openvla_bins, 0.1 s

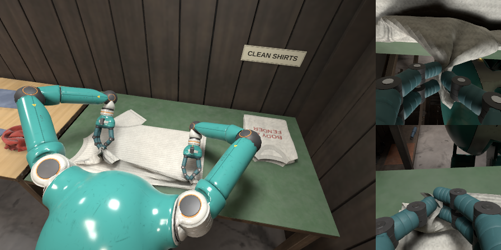R 6 240 895, -15 96 -24, -99 -14 7, 0, tips 0 -10 145, 12 3 147, -12 4 146. L -412 100 929, -14 99 -3, 99 14 -7, 0, tips 0 11 146, 12 -5 147, -12 -5 147. Base. Camera 1652, 5 -72 -69

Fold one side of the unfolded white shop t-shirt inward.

128 128 130 123 128 127 0 128 128 128 128 128 128 128 128 128 129 129 135 123 127 129 0 128 128 128 128 128 128 128 128 128 128 128 128
